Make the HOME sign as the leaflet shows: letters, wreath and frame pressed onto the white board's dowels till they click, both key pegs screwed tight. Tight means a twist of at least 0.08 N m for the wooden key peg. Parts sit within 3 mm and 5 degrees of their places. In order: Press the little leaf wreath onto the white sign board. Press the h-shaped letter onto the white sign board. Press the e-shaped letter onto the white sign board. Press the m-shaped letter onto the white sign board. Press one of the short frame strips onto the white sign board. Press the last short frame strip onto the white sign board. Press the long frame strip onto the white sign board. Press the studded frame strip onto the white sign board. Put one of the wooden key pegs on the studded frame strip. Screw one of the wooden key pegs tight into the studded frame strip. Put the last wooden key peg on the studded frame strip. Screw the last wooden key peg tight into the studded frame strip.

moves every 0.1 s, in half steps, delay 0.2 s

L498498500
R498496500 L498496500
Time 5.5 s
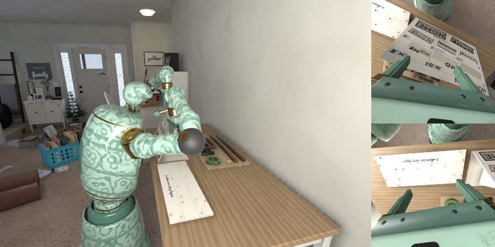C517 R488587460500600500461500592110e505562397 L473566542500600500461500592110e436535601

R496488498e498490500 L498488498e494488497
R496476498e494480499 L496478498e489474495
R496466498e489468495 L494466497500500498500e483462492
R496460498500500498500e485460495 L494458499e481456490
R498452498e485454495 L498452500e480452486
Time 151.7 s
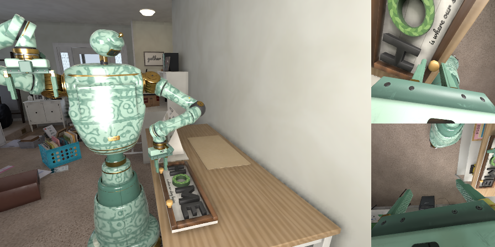C517 R367527418500600500592500540110e300498419 L468628462500600500425500434034e517561514

L500500500499376498500e498502501
L500500500500382500500e498504501
L500498500500424500500
hold
hold
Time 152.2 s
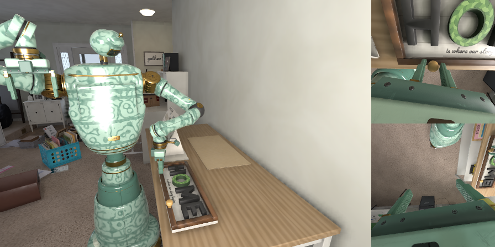C517 R367527418500600500592500540110e300498419 L468629462500600500514500401034e517562515

hold
L500500500500500500485
hold
hold
hold
L498500501500526500492
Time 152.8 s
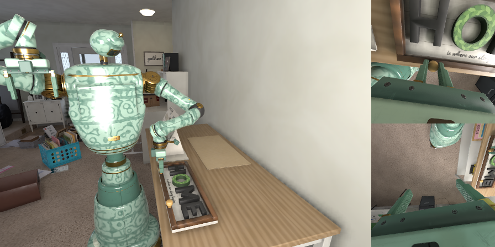C517 R367527418500600500592500540110e300498419 L468628462500600500516500401024e517562515

L498500501500572500500
L498500501500608500500
L499500503500620500500
L499500503501622502500
L499500503501622502500
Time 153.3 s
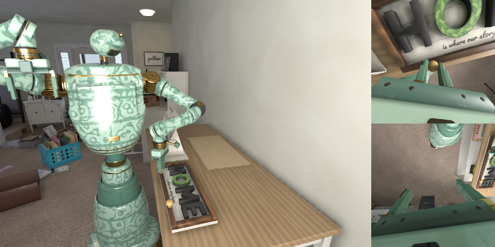C517 R367527418500600500592500540110e300498419 L468628461500600499452500412024e519558512

L499500503501622502500
L499500504500622500500
L499500504500622500500e507464477
L501500504502622499500
L501500504502620499500
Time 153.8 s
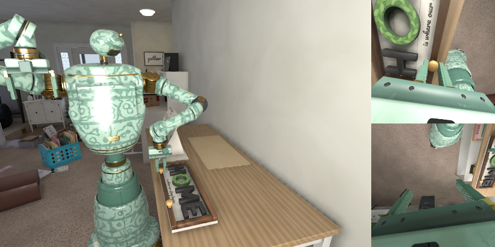C517 R367527418500600500592500540110e300498419 L468628461499600499400499503024e521550507

L501500502503620501500
L501500502501622502500
L501500502500622500500
L501498502500620500500
L500498500500620500500
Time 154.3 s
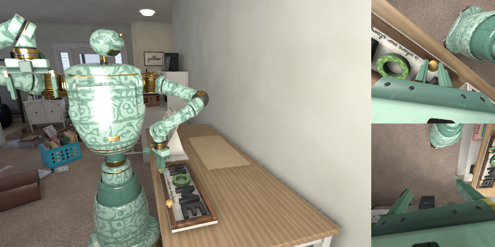C517 R367527418500600500592500540110e300498419 L468629462499600500457500590024e521542501

L500498500500622500500
L502498499500622500500e492458467
L501498497500622500500
L501498497500622500500e490470474
L501498497500622500500e495488489
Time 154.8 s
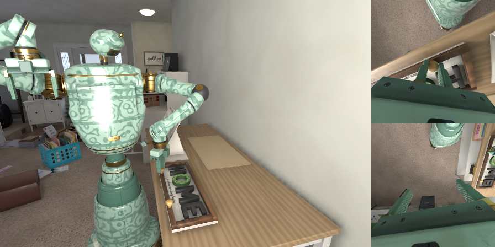C517 R367527418500600500592500540110e300498419 L468629462499600500560500580024e520532494

L499498498500622500500e499496496
L499498498500594500510e500504500
L499498496500548500500
L499500498500514500500
hold
